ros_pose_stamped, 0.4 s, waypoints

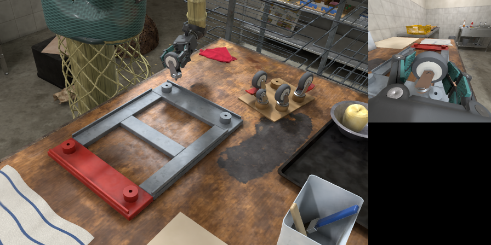R 519 -236 161, 6 -98 -19, -96 0 -29, 73. Base. Camera 1150 -1323 876, -36 69 -63, 87 49 4
pose: {position: {x: 0.5192, y: -0.2364, z: 0.1609}, orientation: {x: 0.476, y: -0.607, z: 0.523, w: 0.361}}
gripper: {position: 0.0726}
base: {forward: 0.0000, left: 0.0000, turn_left: 0.000}

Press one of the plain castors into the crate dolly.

pose: {position: {x: 0.5190, y: -0.2368, z: 0.1480}, orientation: {x: 0.478, y: -0.607, z: 0.523, w: 0.361}}
gripper: {position: 0.0631}
base: {forward: -0.0001, left: 0.0000, turn_left: 0.000}
